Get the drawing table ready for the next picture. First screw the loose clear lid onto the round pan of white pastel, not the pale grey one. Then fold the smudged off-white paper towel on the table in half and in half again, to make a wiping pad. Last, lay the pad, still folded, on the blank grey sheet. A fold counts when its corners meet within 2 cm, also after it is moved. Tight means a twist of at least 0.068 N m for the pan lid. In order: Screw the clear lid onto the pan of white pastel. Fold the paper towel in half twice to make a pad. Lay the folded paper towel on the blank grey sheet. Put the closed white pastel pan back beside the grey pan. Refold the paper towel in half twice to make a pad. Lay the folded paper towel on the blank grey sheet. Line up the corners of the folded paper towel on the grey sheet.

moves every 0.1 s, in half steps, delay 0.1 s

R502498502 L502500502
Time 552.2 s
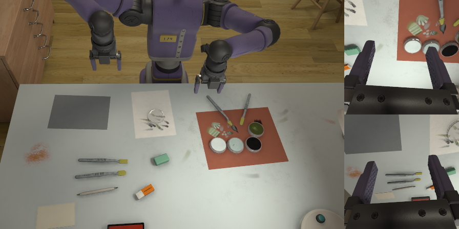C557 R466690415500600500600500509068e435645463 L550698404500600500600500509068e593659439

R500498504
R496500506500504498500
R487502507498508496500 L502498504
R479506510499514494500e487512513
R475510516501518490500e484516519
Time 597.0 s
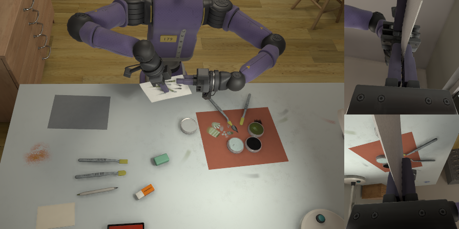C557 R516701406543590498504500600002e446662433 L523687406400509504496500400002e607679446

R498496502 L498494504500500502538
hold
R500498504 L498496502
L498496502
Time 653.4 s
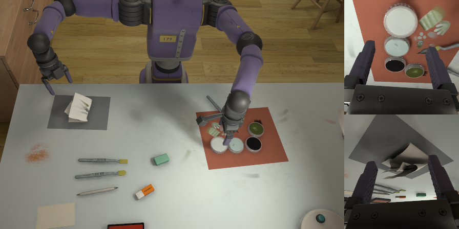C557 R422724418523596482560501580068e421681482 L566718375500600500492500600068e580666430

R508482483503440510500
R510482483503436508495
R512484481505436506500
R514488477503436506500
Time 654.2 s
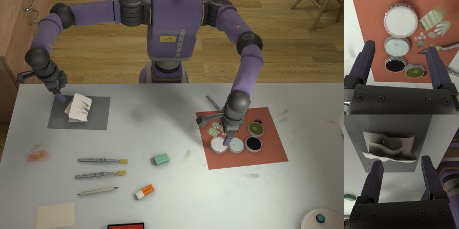C557 R427719408518598509467497594050e425676459 L566718375500600500492500600068e580666430

R522500474504436496500e527494438
R522500474506436495495e532492436
R522500474507434493500
R522498476507436491500
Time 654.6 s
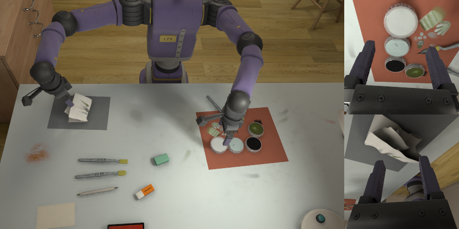C557 R432720401513597522425495566045e431675446 L566718375500600500492500600068e580666430

R524502476509436489500
R524508476511438491495
R524518480513442493500
R521522484512446495500
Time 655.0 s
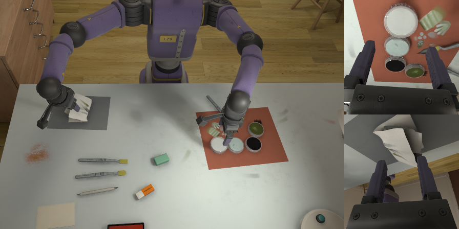C557 R436722395507593535403498523040e442676433 L566718375500600500492500600068e580666430

R517518489508460497500
R512512497506476499500
R508504503504488498500
hold
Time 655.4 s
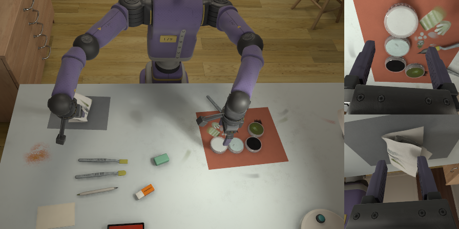C557 R439726392499590543400500497040e451679427 L566718375500600500492500600068e580666430

R505498508
hold
hold
hold
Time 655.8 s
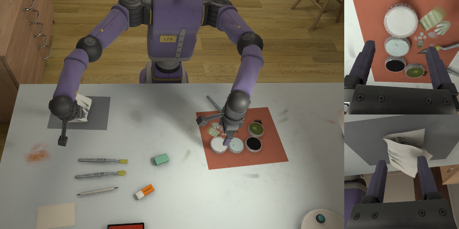C557 R439726391499590543400500496040e451679427 L566718375500600500492500600068e580666430

hold
R503498514498500502497
R504498522498500502497
R505498533496500500500
R507500541494500499500
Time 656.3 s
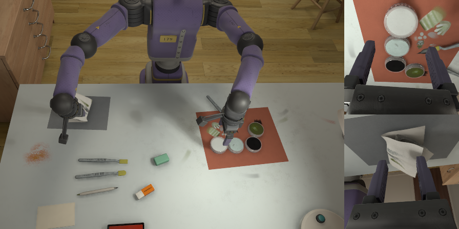C557 R439726395498591541400500496037e444677432 L566718375500600500492500600068e580666430

R506502545
R504504543496502498500
R503510534
R502516526498500500500
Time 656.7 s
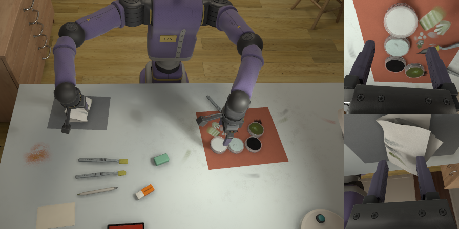C557 R440728403499593538400500497037e435677441 L566718375500600500492500600068e580666430

R502520518
R503522512
R501522510
R499518510
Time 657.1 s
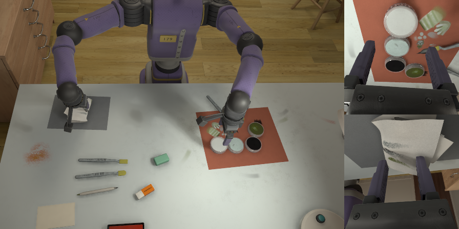C557 R440733405499593538400500497037e433679443 L566718375500600500492500600068e580666430

R499514510
R501508508
hold
hold
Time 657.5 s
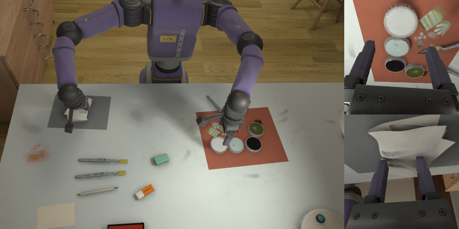C557 R440735406499593538400500497037e433680444 L566718375500600500492500600068e580666430

hold
R502502502494500499500
R502504502488500499500
R500508502480500500500
R500512500472500500500
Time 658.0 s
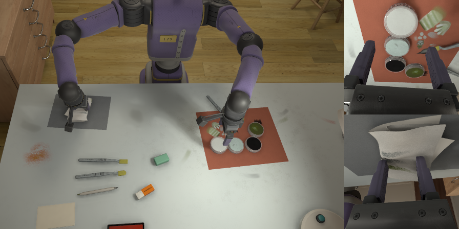C557 R439737406499596529400500496037e430680448 L566718375500600500492500600068e580666430

R500512502472500500500
R500512502478500498500
R502510502486500499500
R502506502492500499500
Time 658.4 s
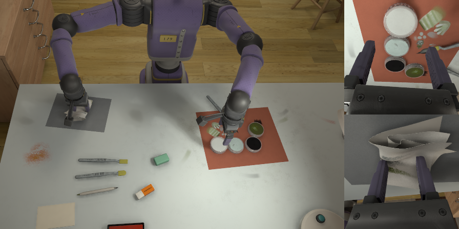C557 R439739406500599512400500496037e427680454 L566718375500600500492500600068e580666430

R502504502496500500500
hold
hold
R500500502
R500494502502500500500
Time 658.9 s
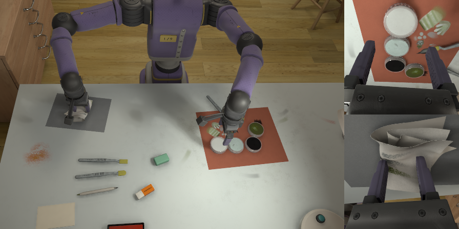C557 R439739406500599510400500496037e426681455 L566718375500600500492500600068e580666430

R502484502504500500500
R502468502508500501500
R502454500512500501500
R503454492514500501500
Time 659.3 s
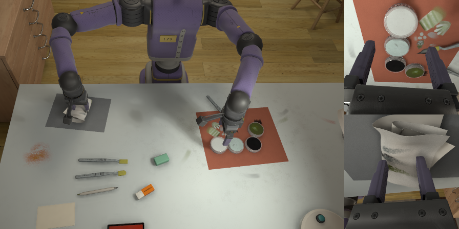C557 R439733405499599516400500496037e427679453 L566718375500600500492500600068e580666430

R503464486516500501500
R502476474516500501500
R501486462516500501500
R502494458516500501500
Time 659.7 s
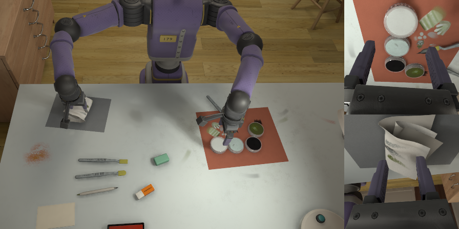C557 R439728399499596528400500497037e434678442 L566718375500600500492500600068e580666430

R501496460516500501500
R501496470512500501500
R501498484506500501500
hold
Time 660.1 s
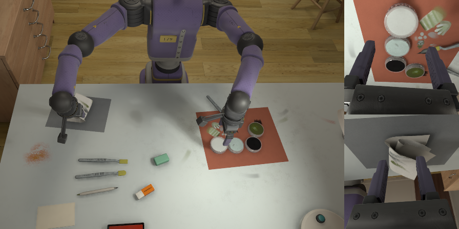C557 R439727391500593538400501497037e446679430 L566718375500600500492500600068e580666430

hold
R503498506
hold
R503496506500502502497
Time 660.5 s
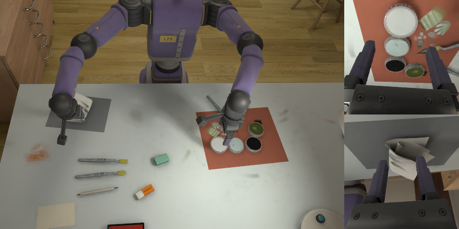C557 R439727391499593537400500497037e447679430 L566718375500600500492500600068e580666430

R497490510498508502500
R493482513496518500500
R488476521494534499500
R484474527492550501500
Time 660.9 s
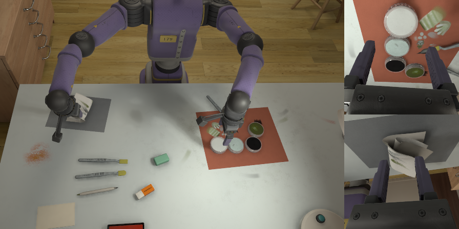C557 R437724393504594535401500512034e443677433 L566718375500600500492500600068e580666430

R483482533492560501500
R483492539494564501500e458494549
R485496539496568500500
R485500539498570498506
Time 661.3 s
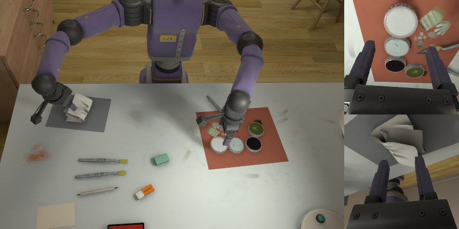C557 R432722400518595524418501558034e432676445 L565718375500600500492500600068e580665430

R485500539500568496500
R485498539501568494500
R485498537505568492500
R485500537507566491500
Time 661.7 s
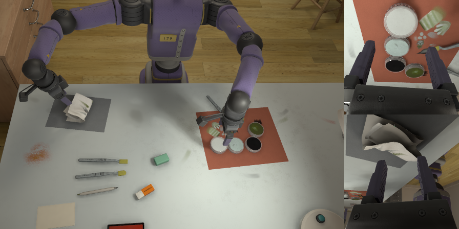C557 R428722408532594512459503591040e425678458 L566718375500600500492500600068e580666430

R487506533507562489500
R490512527507556489500
R494514518505540492500
R497512510500522496500
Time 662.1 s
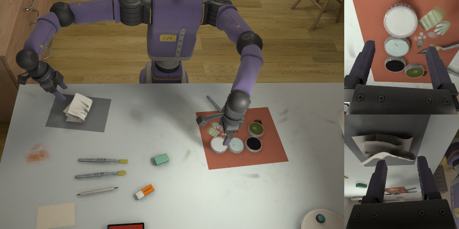C557 R425725413542591500499500600040e422679467 L566718375500600500492500600068e580666430

R499506506500510498500
hold
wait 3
R504498502
hold
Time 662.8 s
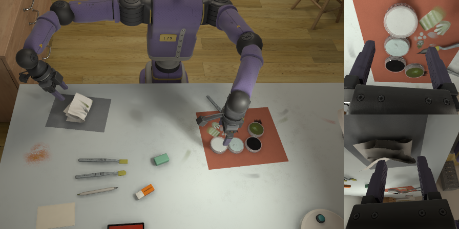C557 R425726414543590499504500600040e422679468 L566718375500600500492500600068e580666430

R504498502
hold
hold
R505496506499502506492
R511494511501504510472
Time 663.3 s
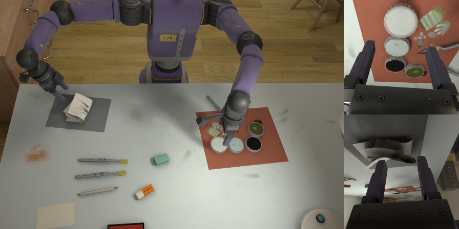C557 R425726414542591499504500600040e422679469 L566718375500600500492500600068e580666430

R521492518503506516500e496506518
R528492522502508522480e498506524
R536496519502506526500e498504518
R543502514502504526500e500500504
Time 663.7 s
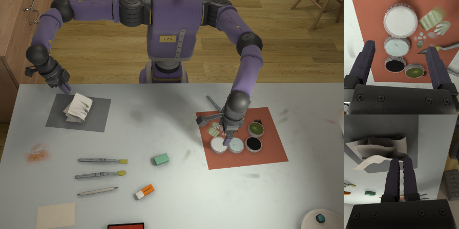C557 R430725417528596498509500600000e421680475 L566718375500600500492500600068e580666430

R548510506502502524500e501500488
R548516500502502522500
R542522498502500518500
R532526499501500512500
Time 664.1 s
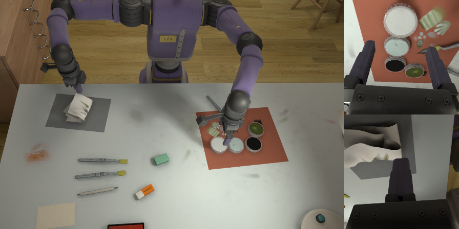C557 R440728417510600499511500599000e422680472 L566718375500600500492500600068e580666430

R520528502499500506500
R510528503
R504522502
R502514502
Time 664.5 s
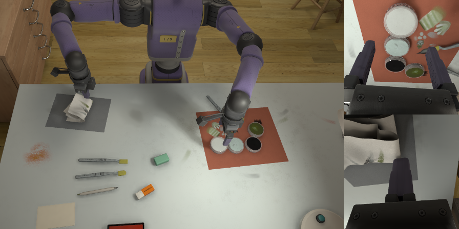C557 R444734417505600499511500599000e422680470 L566718375500600500492500600068e580666430

R502506502500500500500
hold
hold
R502500502
R502502502
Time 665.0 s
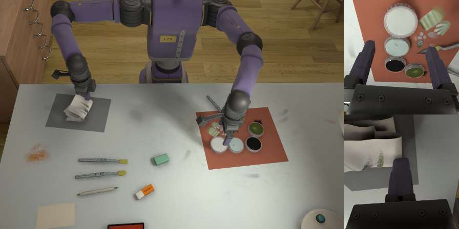C557 R444736417505600499511500599000e422680470 L566718375500600500492500600068e580666430

R502506502
R500508502
R500510502
R502510502
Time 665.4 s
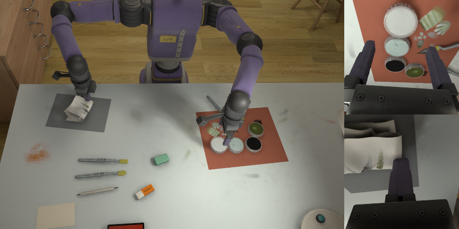C557 R444738417505600499511500599000e422681470 L566718375500600500492500600068e580666430

R502506502
R502504500
hold
hold
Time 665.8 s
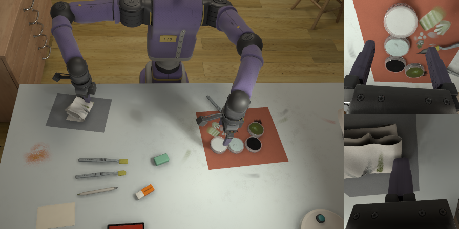C557 R444740417505600499511500599000e422681469 L566718375500600500492500600068e580666430

hold
R502492504
R500484504
R498472502
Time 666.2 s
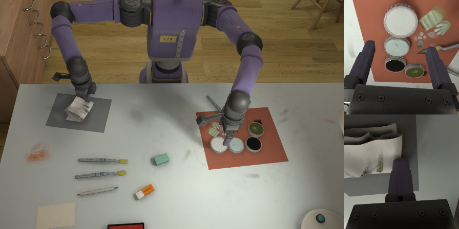C557 R443738417505600499511500599000e422681470 L566718375500600500492500600068e580666430

R492462503
R482458504
R471462506
R465478507
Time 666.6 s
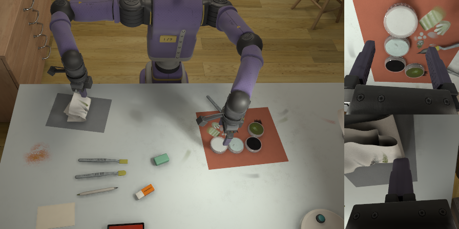C557 R439730417505600499511500599000e422680472 L566718375500600500492500600068e580666430

R465494507
R478510504
R488522503
R494526503
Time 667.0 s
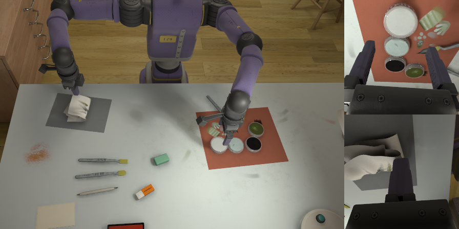C557 R433732418506600500511500599000e421680474 L566718375500600500492500600068e580666430

R498526504
R500520502
R500512502
hold
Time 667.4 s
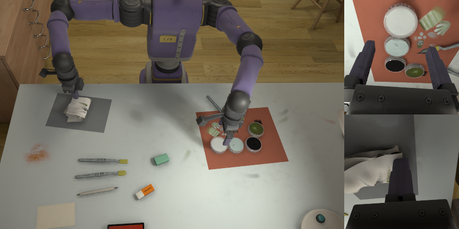C557 R433737418505600500511500599000e421680474 L566718375500600500492500600068e580666430

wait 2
R500500500
R498504496
R498508496
R500510498
